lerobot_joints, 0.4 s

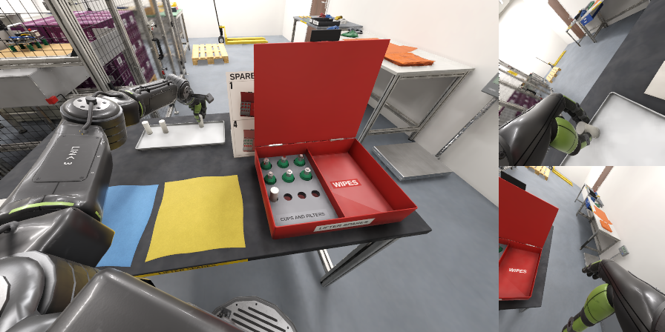R joints -12 132 42 78 119 -82 17, 454 -364 434, 0 0 -100, 100 0 0, 96, tips 15 -12 123, 21 106 124, 4 106 125, -13 107 122, -28 104 102. L joints 94 43 -111 42 90 -39 11, 698 480 56, 9 15 -98, -99 -13 -11, 16, tips 15 -29 124, 24 -58 126, 6 -62 125, -10 -40 62, -21 -40 55. Torso joints 364. Base. Head 20 46. Camera 98 28 484, 65 24 -72, 34 -94 0
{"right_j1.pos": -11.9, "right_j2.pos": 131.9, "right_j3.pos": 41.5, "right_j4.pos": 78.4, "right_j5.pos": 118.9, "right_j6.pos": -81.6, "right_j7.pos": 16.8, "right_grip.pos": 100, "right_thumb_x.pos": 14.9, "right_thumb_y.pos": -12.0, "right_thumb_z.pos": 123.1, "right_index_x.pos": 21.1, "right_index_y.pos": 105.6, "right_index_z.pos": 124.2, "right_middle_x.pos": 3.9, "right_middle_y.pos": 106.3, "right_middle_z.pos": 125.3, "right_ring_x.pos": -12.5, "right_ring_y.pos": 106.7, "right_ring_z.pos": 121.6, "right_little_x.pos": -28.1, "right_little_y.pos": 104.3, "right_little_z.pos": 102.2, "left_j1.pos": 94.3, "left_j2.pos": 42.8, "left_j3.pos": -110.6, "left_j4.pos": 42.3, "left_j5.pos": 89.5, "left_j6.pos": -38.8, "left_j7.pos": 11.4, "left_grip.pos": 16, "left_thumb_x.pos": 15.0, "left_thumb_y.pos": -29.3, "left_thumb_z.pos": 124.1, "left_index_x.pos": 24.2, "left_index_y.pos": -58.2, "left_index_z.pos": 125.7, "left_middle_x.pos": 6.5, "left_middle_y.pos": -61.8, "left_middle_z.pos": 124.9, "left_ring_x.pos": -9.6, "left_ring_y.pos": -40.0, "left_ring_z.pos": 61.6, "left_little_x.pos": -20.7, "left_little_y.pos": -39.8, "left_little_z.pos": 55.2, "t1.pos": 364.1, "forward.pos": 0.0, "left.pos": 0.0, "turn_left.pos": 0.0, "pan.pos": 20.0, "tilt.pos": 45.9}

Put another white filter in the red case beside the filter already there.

{"right_j1.pos": -11.8, "right_j2.pos": 131.7, "right_j3.pos": 41.5, "right_j4.pos": 78.7, "right_j5.pos": 118.8, "right_j6.pos": -81.4, "right_j7.pos": 16.9, "right_grip.pos": 100, "right_thumb_x.pos": 14.9, "right_thumb_y.pos": -12.0, "right_thumb_z.pos": 123.1, "right_index_x.pos": 21.1, "right_index_y.pos": 105.6, "right_index_z.pos": 124.2, "right_middle_x.pos": 3.9, "right_middle_y.pos": 106.3, "right_middle_z.pos": 125.3, "right_ring_x.pos": -12.6, "right_ring_y.pos": 106.7, "right_ring_z.pos": 121.6, "right_little_x.pos": -28.2, "right_little_y.pos": 104.3, "right_little_z.pos": 102.2, "left_j1.pos": 96.0, "left_j2.pos": 42.8, "left_j3.pos": -113.6, "left_j4.pos": 43.1, "left_j5.pos": 91.4, "left_j6.pos": -38.4, "left_j7.pos": 11.8, "left_grip.pos": 1, "left_thumb_x.pos": 15.9, "left_thumb_y.pos": -40.2, "left_thumb_z.pos": 121.2, "left_index_x.pos": 22.4, "left_index_y.pos": -51.8, "left_index_z.pos": 123.5, "left_middle_x.pos": 6.3, "left_middle_y.pos": -56.7, "left_middle_z.pos": 123.0, "left_ring_x.pos": -9.5, "left_ring_y.pos": -40.8, "left_ring_z.pos": 57.0, "left_little_x.pos": -20.9, "left_little_y.pos": -40.6, "left_little_z.pos": 52.1, "t1.pos": 365.3, "forward.pos": 0.2, "left.pos": 0.0, "turn_left.pos": 0.0, "pan.pos": 19.8, "tilt.pos": 45.9}
